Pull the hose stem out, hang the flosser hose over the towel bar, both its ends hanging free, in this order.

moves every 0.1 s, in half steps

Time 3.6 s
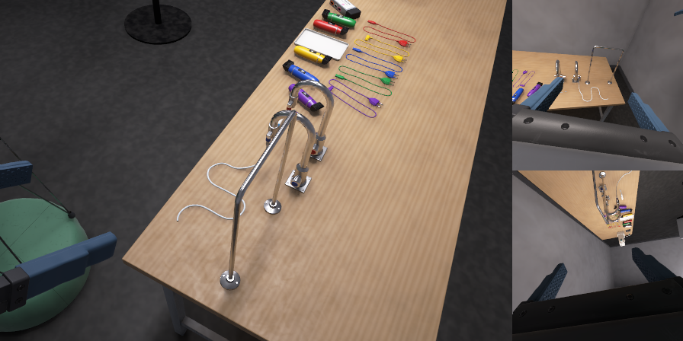C553 R467577288557552564422509561110e371654232 L422594480569537438433502426110e361674585

R496496503 L496498503
R497500505
R496506511500502500496
R498518523500504500500
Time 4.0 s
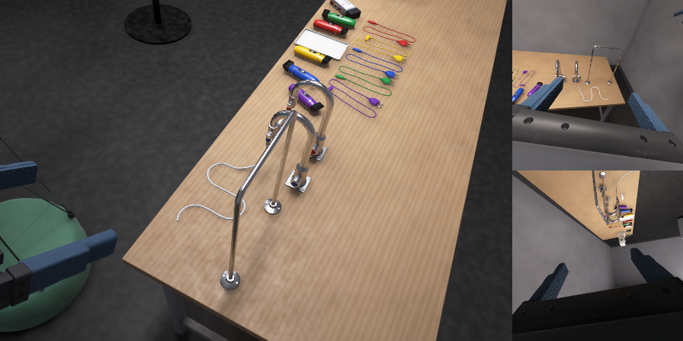C553 R467579290557552564422509562106e371655232 L422594480569538438433502426110e361674585

R500530535500506502495
R502546548500508502500
R502558560498512502495
R502568569499514504500
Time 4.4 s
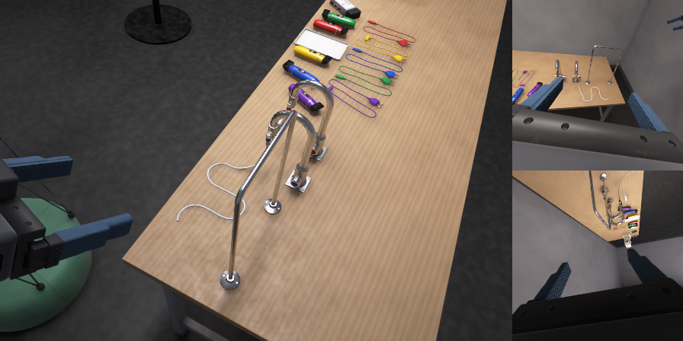C553 R468591301561553559427508568096e373664234 L422594480569538438433502426110e361674585

R502570573501514504494
R503576575501514504500
R503578575501514504494
R503574575501514504500
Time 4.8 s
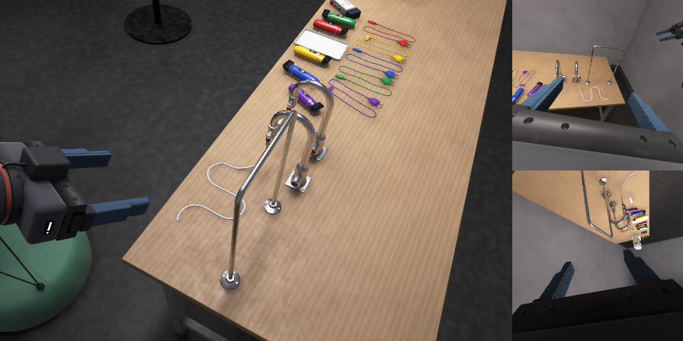C553 R469605315565555553434506575084e373674237 L422594480569538438433502426110e361674585

R502576579499514504495
R503576577499512504500
R505574574501512504494
R505574574501514504500
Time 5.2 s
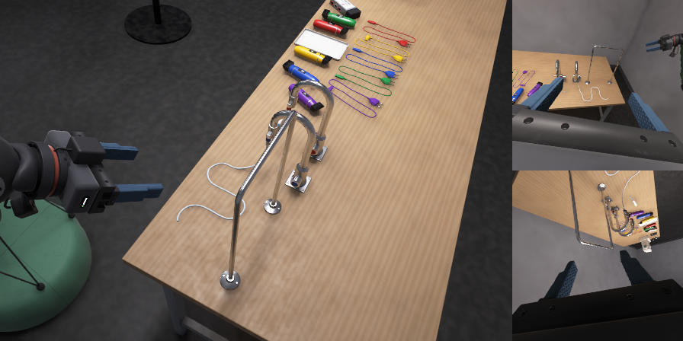C553 R471625333568557545443503582073e372677237 L422594480569538438433502426110e361674585

R507576576500514502495
R509574574500512502500
R511574575501512504495
R514570571501510504500e531468505
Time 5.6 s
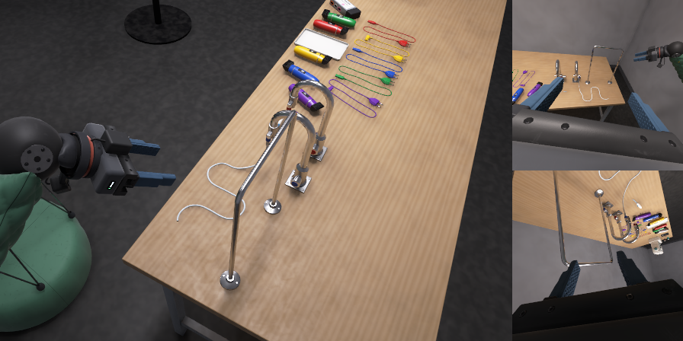C553 R473642350571559538451502587063e374671236 L422594480569538438433502426110e361674585

R518566566500508502500e549512524
R521562561500508502496e567556547
R526566567500508502500
R531570574500508502496
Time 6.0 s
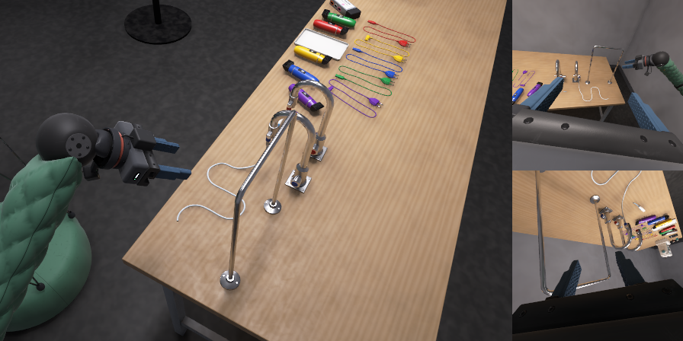C553 R478655362572560535456501590059e385679244 L422594480569538438433502426110e362674585

R533568573498508500500
R535568573498506500496
R537568573500506502500
R539566572500506502496
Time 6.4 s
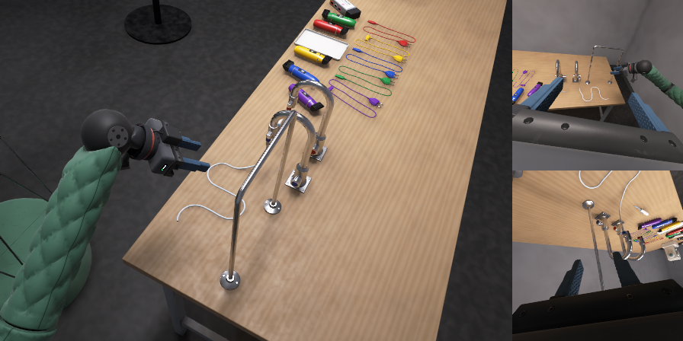C553 R487673380573561530461501592047e398696260 L422594480569538438433502426110e362673585

R541568574500504500500
R541566570500504500496
R540568568500506500500
R543566570500506500495
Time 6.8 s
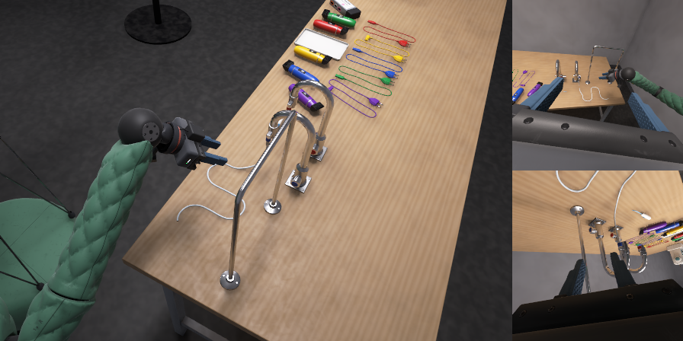C553 R496686393574562528464501593043e407709277 L422594480569538438433502426110e362673585

R543568572500504502500
R543566570500504502497
R540564566500506500500
R537558559
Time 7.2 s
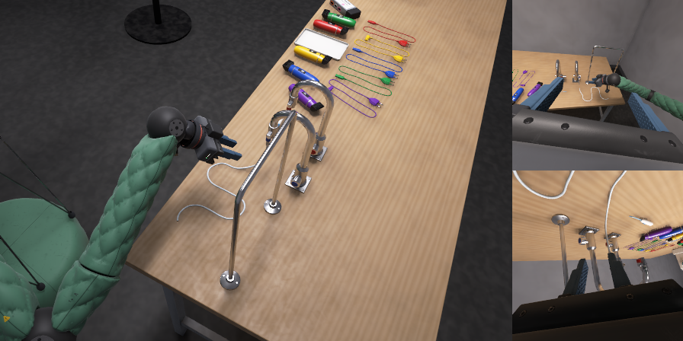C553 R506703411574563525468501595035e412719293 L422594480569538438433502426110e362673585

R529548550500504500500
R523534537500504500497
R514522522
R506512513
